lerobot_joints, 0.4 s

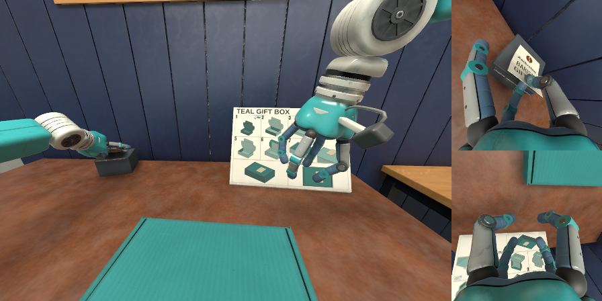R joints 98 55 -99 117 88 -56 39, 424 -143 195, 16 14 -98, 71 67 21, 49, tips 0 -32 123, 32 0 123, 0 31 123, -32 0 123. L joints 41 42 -31 64 15 -42 -132, 701 455 121, 81 23 -54, 52 16 84, 0, tips 0 4 122, 76 0 122, 0 -5 122, -75 0 122. Torso joints 499. Base. Head 0 22. Camera 169 0 331, 93 0 -37, 0 -100 0
{"right_j1.pos": 98.0, "right_j2.pos": 54.9, "right_j3.pos": -99.3, "right_j4.pos": 117.1, "right_j5.pos": 88.1, "right_j6.pos": -56.5, "right_j7.pos": 39.0, "right_grip.pos": 39, "right_thumb_x.pos": 0.0, "right_thumb_y.pos": -31.5, "right_thumb_z.pos": 122.9, "right_index_x.pos": 31.5, "right_index_y.pos": 0.0, "right_index_z.pos": 123.1, "right_middle_x.pos": 0.0, "right_middle_y.pos": 31.3, "right_middle_z.pos": 123.2, "right_ring_x.pos": -31.5, "right_ring_y.pos": 0.0, "right_ring_z.pos": 123.2, "left_j1.pos": 40.9, "left_j2.pos": 41.8, "left_j3.pos": -30.6, "left_j4.pos": 64.1, "left_j5.pos": 15.1, "left_j6.pos": -42.4, "left_j7.pos": -131.5, "left_grip.pos": 0, "left_thumb_x.pos": 0.0, "left_thumb_y.pos": 3.9, "left_thumb_z.pos": 122.4, "left_index_x.pos": 75.9, "left_index_y.pos": 0.0, "left_index_z.pos": 121.6, "left_middle_x.pos": 0.0, "left_middle_y.pos": -4.6, "left_middle_z.pos": 122.2, "left_ring_x.pos": -75.1, "left_ring_y.pos": 0.0, "left_ring_z.pos": 121.6, "t1.pos": 499.4, "forward.pos": 0.0, "left.pos": 0.0, "turn_left.pos": 0.0, "pan.pos": 0.1, "tilt.pos": 21.9}

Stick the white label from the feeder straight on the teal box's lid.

{"right_j1.pos": 98.0, "right_j2.pos": 54.9, "right_j3.pos": -99.3, "right_j4.pos": 117.1, "right_j5.pos": 88.1, "right_j6.pos": -56.5, "right_j7.pos": 39.0, "right_grip.pos": 40, "right_thumb_x.pos": 0.0, "right_thumb_y.pos": -31.8, "right_thumb_z.pos": 123.0, "right_index_x.pos": 31.8, "right_index_y.pos": 0.0, "right_index_z.pos": 123.5, "right_middle_x.pos": 0.0, "right_middle_y.pos": 31.6, "right_middle_z.pos": 123.3, "right_ring_x.pos": -31.8, "right_ring_y.pos": 0.0, "right_ring_z.pos": 123.6, "left_j1.pos": 42.1, "left_j2.pos": 42.4, "left_j3.pos": -30.8, "left_j4.pos": 64.0, "left_j5.pos": 16.7, "left_j6.pos": -43.2, "left_j7.pos": -132.5, "left_grip.pos": 0, "left_thumb_x.pos": 0.0, "left_thumb_y.pos": -6.6, "left_thumb_z.pos": 116.1, "left_index_x.pos": 76.3, "left_index_y.pos": 0.0, "left_index_z.pos": 121.4, "left_middle_x.pos": 0.0, "left_middle_y.pos": 14.0, "left_middle_z.pos": 109.4, "left_ring_x.pos": -75.1, "left_ring_y.pos": 0.0, "left_ring_z.pos": 121.5, "t1.pos": 499.4, "forward.pos": 0.1, "left.pos": 0.0, "turn_left.pos": 0.0, "pan.pos": 0.1, "tilt.pos": 22.0}
